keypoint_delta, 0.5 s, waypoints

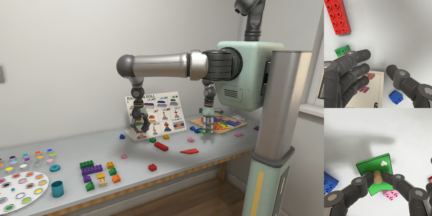R 307 519 1243, -1 100 -7, -12 -7 -99, 7, tips 0 -14 145, 23 82 143, 0 11 147, -23 82 143. L -117 497 1139, 6 100 3, -87 7 -49, 24, tips 0 22 145, 23 -20 146, 0 -20 147, -23 -20 147. Base. Camera 608, 1 30 95, 100 -3 0

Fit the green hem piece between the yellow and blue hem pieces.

R630501621503500492483501516t500505498i500500500m500492496r500500500 L501500500495500498503499503t500500500i500500500m500500500r500501500 B500500500
